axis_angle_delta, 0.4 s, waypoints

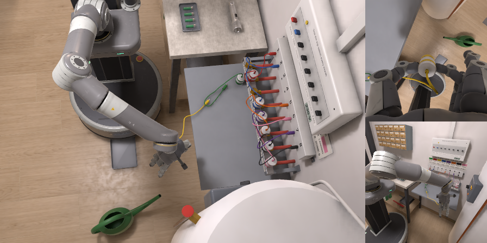R 626 289 91, 1 16 -99, 46 -87 -14, 32, tips 0 -27 157, 30 98 176, 0 29 160, -30 102 174. Base. Camera 955 190 1597, -30 9 -95, 11 99 6

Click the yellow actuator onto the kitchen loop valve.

position: 4.9 -2.6 -0.4; rotation: -0.84 -0.50 -0.23 0.4; gripper: 1.9; thumb: 0.0 2.0 -0.9; index: 0.0 0.0 0.0; middle: 0.0 -3.4 -2.0; ring: 0.0 0.6 -0.4
base: 0.0 0.0 0.1
